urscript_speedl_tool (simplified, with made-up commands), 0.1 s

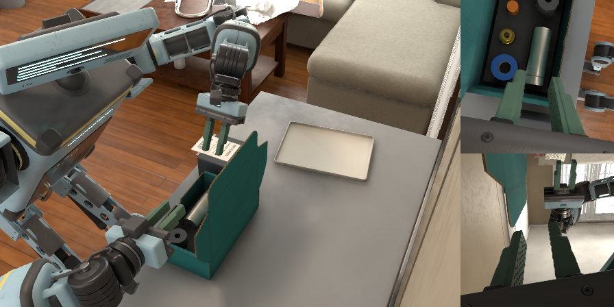R -124 690 644, 50 8 86, -86 19 48, 26. L -56 760 910, -23 88 -42, -88 0 48, 25. Base. Camera 949, -1 65 76, 100 2 0

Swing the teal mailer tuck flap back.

right: speedl(in_tool([0.006, 0.003, 0.005, -0.11, 0.04, 0.30]), a=5)
right: rq_move(195)
left: speedl(in_tool([-0.103, -0.118, -0.148, 0.05, -0.02, -0.02]), a=5)
left: rq_move(196)
set_base([0.000, 0.000, 0.00])
